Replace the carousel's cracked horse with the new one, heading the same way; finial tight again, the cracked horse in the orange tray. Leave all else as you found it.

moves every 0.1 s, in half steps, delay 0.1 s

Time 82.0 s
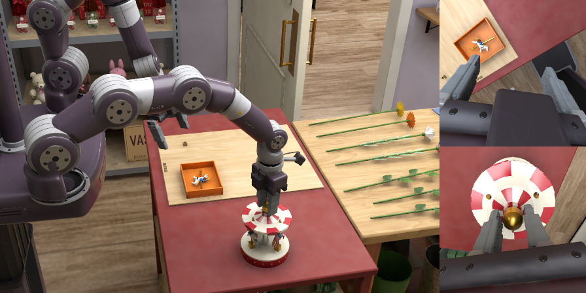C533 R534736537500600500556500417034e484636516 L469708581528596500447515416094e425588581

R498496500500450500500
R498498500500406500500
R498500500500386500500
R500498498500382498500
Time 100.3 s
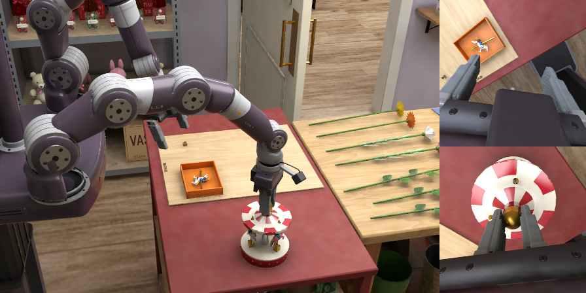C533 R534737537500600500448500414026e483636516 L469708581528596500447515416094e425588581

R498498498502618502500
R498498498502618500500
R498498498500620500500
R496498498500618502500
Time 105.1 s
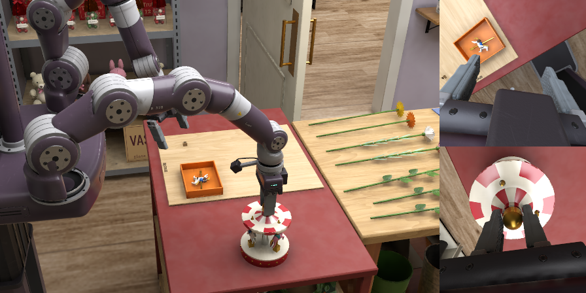C533 R534737537500600501482499598026e484637516 L469708581528596500447515416094e425588581

hold
R498498498500526500500
R498498498500574500500
R498498498500606500500
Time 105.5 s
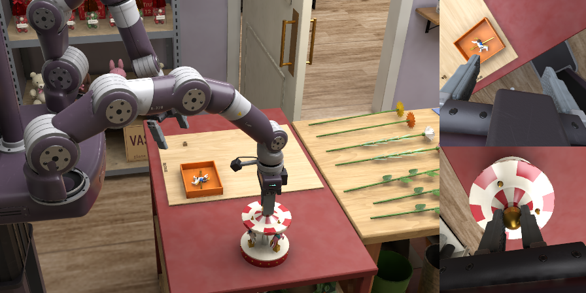C533 R534737537500600501497499600025e484637516 L469708581528596500447515416094e425588581

R498498498500618502500
R498498498502620502500
R498498498502618500500
R498500498500598500500
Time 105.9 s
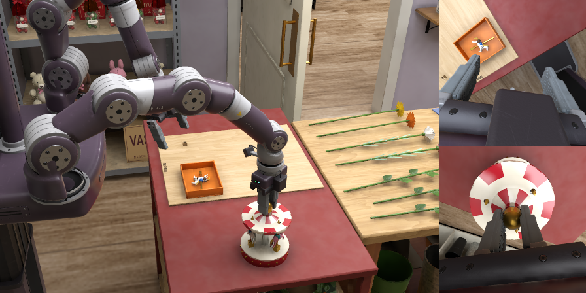C533 R534737537500600501575500566025e484637516 L469708581528596500447515416094e425588581

R498502498500566500500
R498504498500544500500
R496504498500538500500
R496504498500536500500
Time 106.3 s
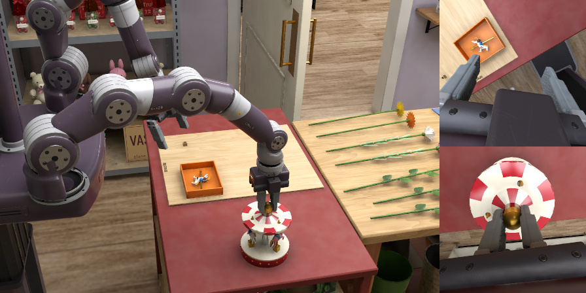C533 R534737537500600500597500523025e484637516 L469708581528596500447515416094e425588581

R496504498500536500500
R496504498502536500500
R496504498502536500500
R496504498500536502500
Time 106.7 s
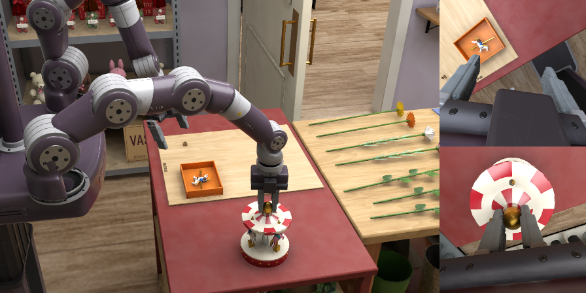C533 R534737537500600501600500495025e484637516 L469708581528596500447515416094e425588581

R496504498500536502500
R496504498500536502500
R496504498500538500500
R496504498500532500500
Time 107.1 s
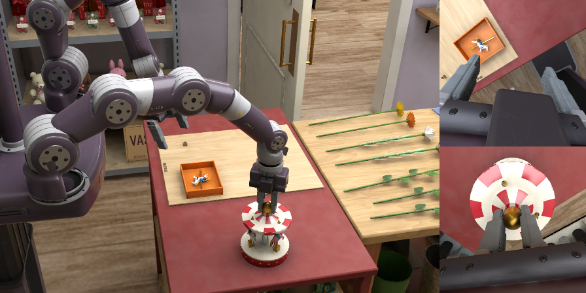C533 R534737537500600500596500472025e484637516 L469708581528596500447515416094e425588581

R498498498500488500500
hold
hold
R498498500
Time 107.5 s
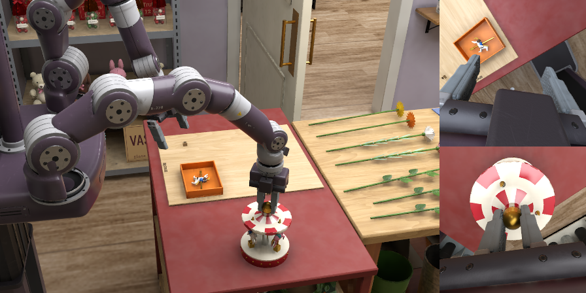C533 R534737537500600500595500469025e484637516 L469708581528596500447515416094e425588581

hold
R498500500500502500500
R498502500500510500500
R498504500500518500500
R498504498500520500500
R498504498500518500500
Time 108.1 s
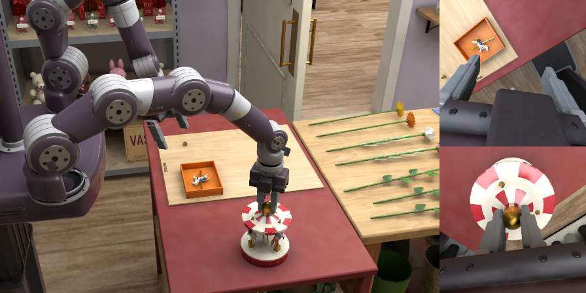C533 R534737537500600500593500464025e484637516 L469708581528596500447515416094e425588581

R498504498500512500500
hold
hold
R498498498500500500500
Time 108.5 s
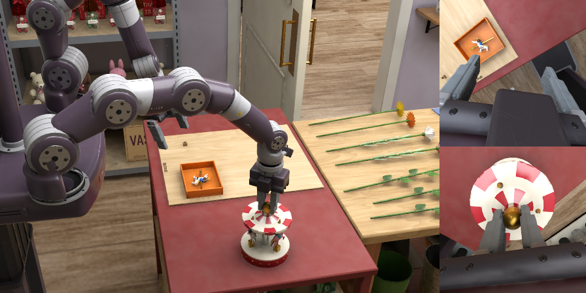C533 R534737537500600500590500457025e484637516 L469708581528596500447515416094e425588581

hold
hold
hold
R498498498500500500535
hold
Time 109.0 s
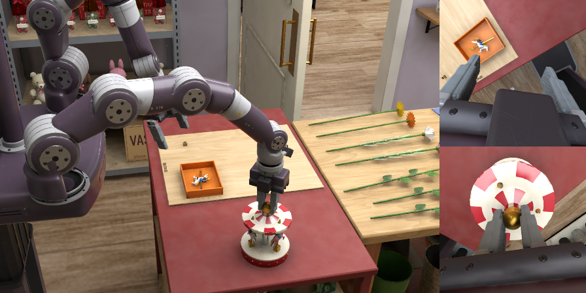C533 R534737537500600500590500457025e484637516 L469708581528596500447515416094e425588581

hold
R498498500
R498492500
R498466500500502500500
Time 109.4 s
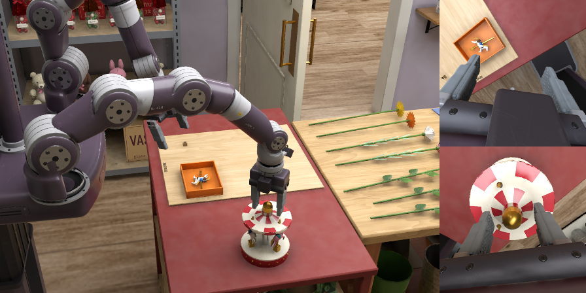C533 R535737537500600500590500457060e484637516 L469708581528596500447515416094e425588581

R492442496500496498534
R478432484500472494500
R462436470500446490500
R448448460500426488500
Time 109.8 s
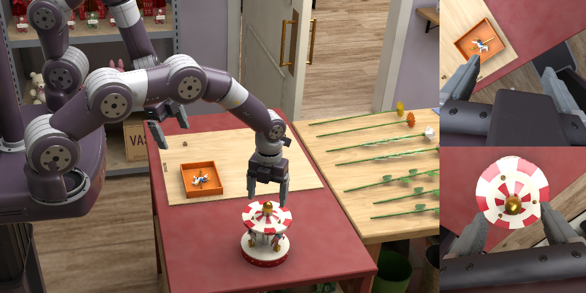C533 R533727535503600501593498464093e480627515 L469708581528596500447515416094e425588581

R442460456498416486500
R442464454494414484500
R444466456492418484500
R448470460492426484500
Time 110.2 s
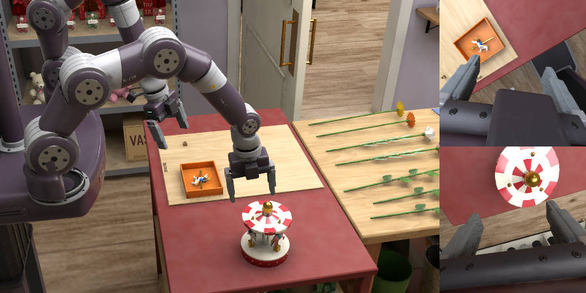C533 R521717527513599504596486522094e470609508 L469708581528596500447515416094e425588581

R458476468492440488500
R474486482494466494500
hold
hold
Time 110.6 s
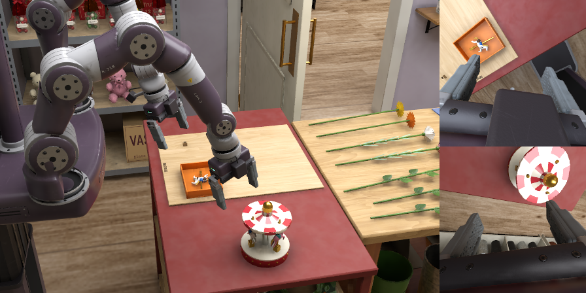C533 R513712520520598507576480561094e461601504 L469708581528596500447515416094e425588581

hold
hold
hold
hold
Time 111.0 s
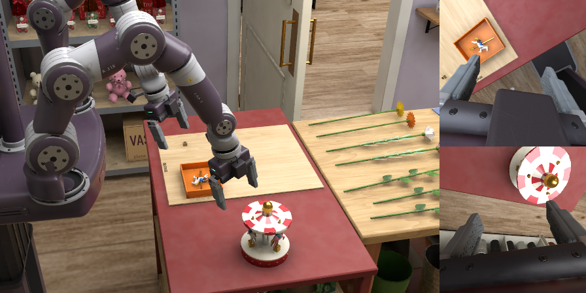C533 R513713520520598506576481562094e462601504 L469708581528596500447515416094e425588581

hold
hold
hold
hold
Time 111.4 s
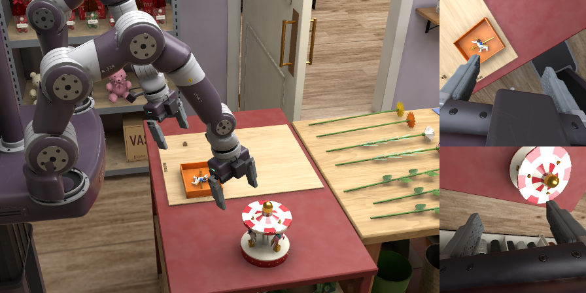C533 R513713520520598506576481561094e462601504 L469708581528596500447515416094e425588581

hold
hold
hold
hold
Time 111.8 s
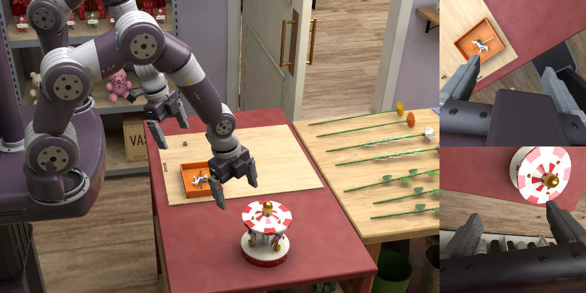C533 R513713520520598506576481561094e462601504 L469708581528596500447515416094e425588581

hold
hold
hold
hold
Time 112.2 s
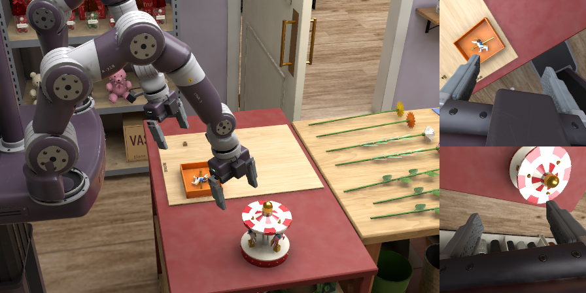C533 R513713520520598506576481561094e462601504 L469708581528596500447515416094e425588581

done
